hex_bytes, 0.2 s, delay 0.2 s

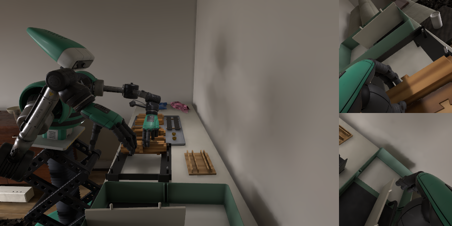R -163 269 528, -1 100 0, 100 1 3, 96, tips 15 -12 123, 21 106 124, 4 106 125, -13 107 122, -28 104 102. L -108 439 907, -5 100 -1, 0 1 100, 28, tips 15 -26 124, 23 -69 125, 6 -69 125, -10 -42 56, -22 -42 51. Base. Camera 566, 0 30 95, 100 0 0

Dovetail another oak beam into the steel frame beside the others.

8008008008008008000008008008008008008008008008008008008008008008007FB80B8467FC82D7F5DCA800800800800800800800800800800800800800800800800800800
